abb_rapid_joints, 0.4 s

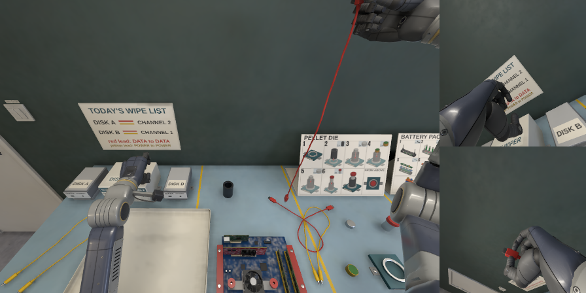R joints 42 86 -9 73 91 -71 75, 548 -262 720, 17 97 19, 98 -18 -1, 5, tips 19 32 107, 19 60 108, 6 45 63, -10 43 56, -22 42 51. L joints 48 11 -39 117 8 -46 1, 559 267 240, 67 6 -74, -74 -6 -67, 15, tips 17 -25 106, 17 -68 107, 6 -43 75, -10 -40 66, -21 -39 60. Torso joints 658. Base. Head 0 37. Camera 120 -1 683, 79 0 -61, 0 -100 0
T_ROB_R: MoveAbsJ [42.3,85.7,-9.5,72.9,90.8,-70.9,75.4], vmax, fine, tool0;
T_ROB_R: g_MoveTo 5.2;
T_ROB_R: Set_thumb [19.1,31.9,106.7];
T_ROB_R: Set_index [18.9,59.6,107.7];
T_ROB_R: Set_middle [6.4,44.7,62.7];
T_ROB_R: Set_ring [-10.1,42.7,55.7];
T_ROB_R: Set_little [-21.8,41.6,51.1];
T_ROB_L: MoveAbsJ [48.0,11.2,-39.4,116.6,7.6,-45.9,0.9], vmax, fine, tool0;
T_ROB_L: g_MoveTo 15.4;
T_ROB_L: Set_thumb [17.2,-25.4,105.9];
T_ROB_L: Set_index [17.2,-68.5,107.4];
T_ROB_L: Set_middle [5.9,-43.3,74.5];
T_ROB_L: Set_ring [-9.9,-40.2,66.0];
T_ROB_L: Set_little [-21.3,-38.8,59.9];
Set_torso [657.6];
Set_base [0.0,0.0,0.0];
Set_head [0.1,37.3];

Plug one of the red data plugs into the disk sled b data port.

T_ROB_R: MoveAbsJ [42.3,85.6,-9.4,72.8,90.9,-71.0,75.2], vmax, fine, tool0;
T_ROB_R: g_MoveTo 0.0;
T_ROB_R: Set_thumb [19.1,36.2,104.6];
T_ROB_R: Set_index [20.0,51.8,103.9];
T_ROB_R: Set_middle [6.5,44.2,63.1];
T_ROB_R: Set_ring [-10.6,42.3,55.8];
T_ROB_R: Set_little [-21.2,40.8,51.5];
T_ROB_L: g_MoveTo 15.6;
T_ROB_L: Set_index [17.1,-68.6,107.5];
T_ROB_L: Set_middle [5.9,-43.3,74.7];
T_ROB_L: Set_ring [-9.8,-40.3,66.6];
T_ROB_L: Set_little [-20.5,-38.8,59.9];
Set_base [-0.1,0.2,0.0];
